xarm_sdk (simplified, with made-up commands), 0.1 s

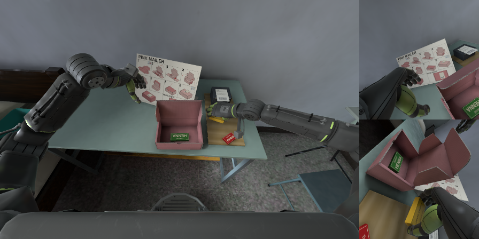R 520 -201 898, 41 -16 -90, 39 92 2, 73, tips 16 4 125, 21 92 126, 4 92 125, -13 88 122, -28 90 109. L 504 161 1079, 10 -22 -97, -99 7 -12, 64, tips 15 -7 124, 21 -86 125, 4 -87 125, -13 -87 122, -27 -88 110. Base. Head 0 53. Camera 98 0 1433, 61 0 -80, 0 -100 0
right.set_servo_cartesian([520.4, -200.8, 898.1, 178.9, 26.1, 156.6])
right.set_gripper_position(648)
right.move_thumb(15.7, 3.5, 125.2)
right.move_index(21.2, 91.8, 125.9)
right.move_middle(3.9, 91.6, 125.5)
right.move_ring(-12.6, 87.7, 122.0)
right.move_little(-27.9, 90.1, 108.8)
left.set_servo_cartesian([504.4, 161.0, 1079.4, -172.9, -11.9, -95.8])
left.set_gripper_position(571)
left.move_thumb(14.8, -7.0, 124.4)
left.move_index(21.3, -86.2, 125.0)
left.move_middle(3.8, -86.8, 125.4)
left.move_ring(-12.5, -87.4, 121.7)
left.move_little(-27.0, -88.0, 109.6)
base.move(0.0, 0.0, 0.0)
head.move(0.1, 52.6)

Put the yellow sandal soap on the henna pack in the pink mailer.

right.set_servo_cartesian([470.1, -187.5, 898.5, 179.1, 25.6, 161.6])
right.set_gripper_position(515)
right.move_thumb(15.5, 12.0, 125.5)
right.move_index(21.2, 88.4, 126.2)
right.move_middle(4.0, 86.4, 125.3)
right.move_ring(-12.6, 88.1, 122.0)
right.move_little(-28.0, 90.0, 108.8)
left.set_servo_cartesian([504.4, 160.9, 1079.5, -172.9, -11.9, -95.8])
left.set_gripper_position(575)
left.move_thumb(14.8, -6.9, 124.4)
left.move_index(21.3, -86.4, 125.0)
left.move_middle(3.8, -87.0, 125.5)
left.move_ring(-12.6, -87.6, 121.7)
left.move_little(-27.1, -88.4, 109.6)
